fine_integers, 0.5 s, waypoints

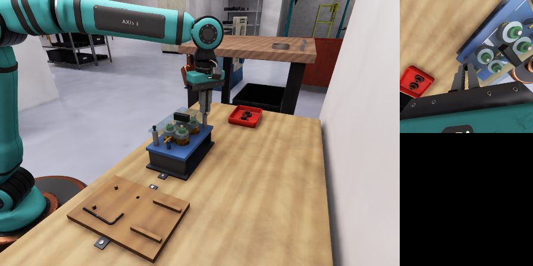R 758 294 145, -1 0 -100, -64 -77 1, 9. Camera 952 -309 412, -29 82 -49, 94 33 0
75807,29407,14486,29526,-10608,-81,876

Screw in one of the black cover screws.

75814,29428,14528,16996,-26458,-55,27
